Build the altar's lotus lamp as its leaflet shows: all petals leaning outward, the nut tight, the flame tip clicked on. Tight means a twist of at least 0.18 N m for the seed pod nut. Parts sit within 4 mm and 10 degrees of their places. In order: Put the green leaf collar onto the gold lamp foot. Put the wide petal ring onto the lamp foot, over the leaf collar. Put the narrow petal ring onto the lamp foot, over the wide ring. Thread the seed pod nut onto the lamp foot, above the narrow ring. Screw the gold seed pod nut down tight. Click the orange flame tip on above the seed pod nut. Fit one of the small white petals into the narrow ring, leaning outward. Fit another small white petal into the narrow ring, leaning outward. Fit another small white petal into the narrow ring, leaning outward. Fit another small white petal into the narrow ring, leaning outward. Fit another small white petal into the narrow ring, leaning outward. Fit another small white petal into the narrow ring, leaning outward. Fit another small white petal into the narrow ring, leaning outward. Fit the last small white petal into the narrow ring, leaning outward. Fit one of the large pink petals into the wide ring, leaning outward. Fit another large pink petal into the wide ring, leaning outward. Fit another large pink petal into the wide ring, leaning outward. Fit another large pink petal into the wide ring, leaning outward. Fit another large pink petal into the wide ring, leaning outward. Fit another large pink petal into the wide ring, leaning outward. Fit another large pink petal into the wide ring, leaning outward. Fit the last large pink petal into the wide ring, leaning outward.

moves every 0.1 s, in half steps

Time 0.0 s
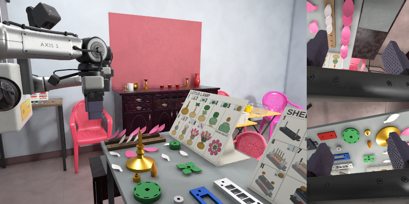C510 R455535391500600500461500592094e397489333 L436528503500600500461500592094e399517567

hold
B500500506
B500500521
B500500539
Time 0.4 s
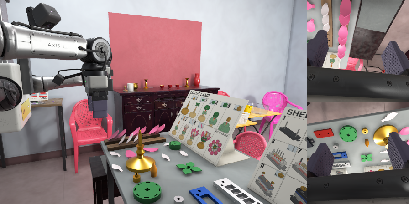C510 R458534396500600500457500590094e400489335 L434528507500600500457500590094e396517569

B500500552
B500500555
B500500549
B500500534
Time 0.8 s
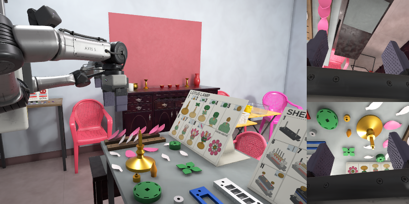C510 R466535417500600500444500583094e419489347 L426528523500600500444500583094e379517578

B500500515
hold
hold
hold
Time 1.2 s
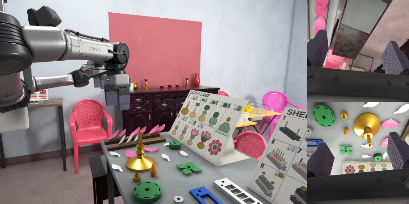C510 R467534418500600500443500582094e422489350 L425528523500600500443500582094e376517579

hold
hold
hold
R500500498
R500502498502502500500
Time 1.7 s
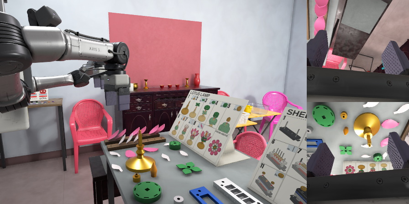C510 R467535418500600500443500582094e422489350 L425528524500600500443500582094e376517579

R501506496504502501500
R501508494504504501500
R501510494506504501500
R503512496508504499500e498532486
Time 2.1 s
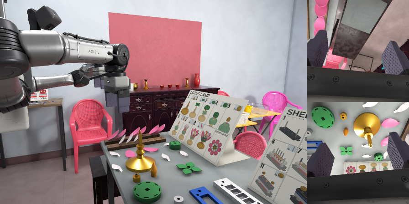C510 R467536417500600503445497583094e422492348 L425528524500600500443500582094e376517579

R503514496508504499500e500538486
R500516498508504501500e502536488
R502518502510504501500e504540488
R503522507512504502500e506548489
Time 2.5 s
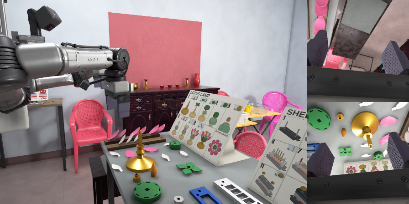C510 R468540417499599511448491585094e422501345 L425528524500600500443500582094e376517579

R502522512512502502500e509548493
R501522518512500502500e514552498
R502522525512500502500e516550500
R503520533512498502500e521550505
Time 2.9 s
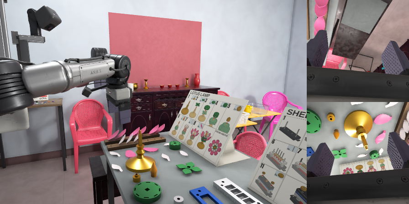C510 R468544421498598520449482584094e424511344 L425528524500600500443500582094e376517579

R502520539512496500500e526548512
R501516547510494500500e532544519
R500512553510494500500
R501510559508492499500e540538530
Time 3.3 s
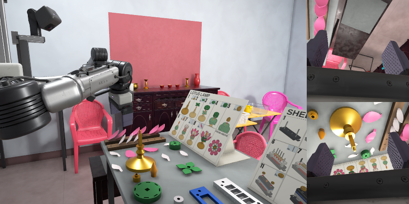C510 R468548430497596528445475580094e431521348 L425528524500600500443500582094e376517579

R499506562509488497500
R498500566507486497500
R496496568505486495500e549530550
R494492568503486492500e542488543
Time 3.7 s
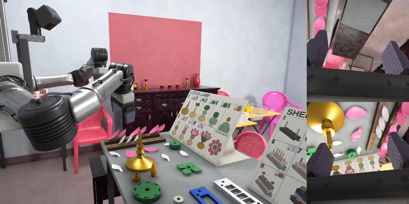C510 R468549445496595532438473573094e441530357 L425528524500600500443500582094e376517579

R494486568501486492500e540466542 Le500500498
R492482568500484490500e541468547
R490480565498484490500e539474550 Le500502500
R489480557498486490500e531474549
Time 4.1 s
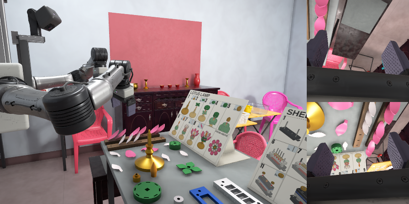C510 R466545459499595531428478566094e450524368 L425528524500600500443500582094e376517579

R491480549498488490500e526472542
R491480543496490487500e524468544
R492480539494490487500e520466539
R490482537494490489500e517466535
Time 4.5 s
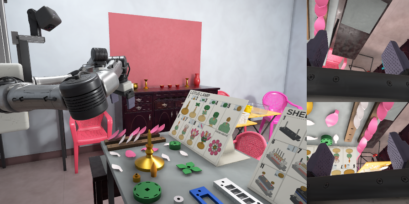C510 R464541469506596528421487560094e455517377 L425528524500600500443500582094e376518579

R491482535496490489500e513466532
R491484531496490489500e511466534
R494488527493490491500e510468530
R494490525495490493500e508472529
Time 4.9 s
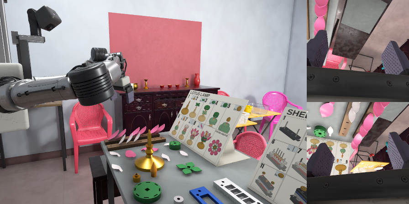C510 R462538476511596524416496554094e458510384 L425528524500600500443500582094e376517579

R495492519497492495500
R496494514497494495500
hold
R499498504
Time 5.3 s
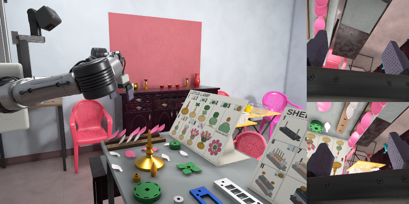C510 R462536479513597522414500550094e459507388 L425528524500600500443500582094e376518579

hold
R500500500
hold
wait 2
R516512486498504502494
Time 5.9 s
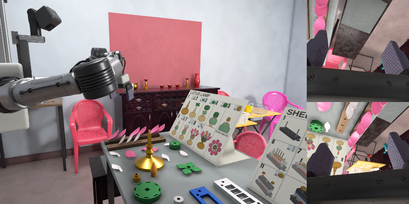C510 R462536479513597523414500550094e459507388 L425528524500600500443500582094e376518579

R535528471497510504500
R560546452497516508500e488522462
R580560437495522509500
R590566429495526509500
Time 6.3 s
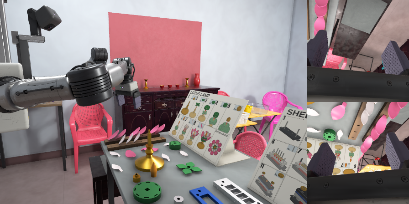C510 R474546469510598518420497560088e456512381 L425528524500600500443500582094e376517579

R590568429495526509500
R590568429493526507500
R590568429493526507500
R592566429493526507500e499516496
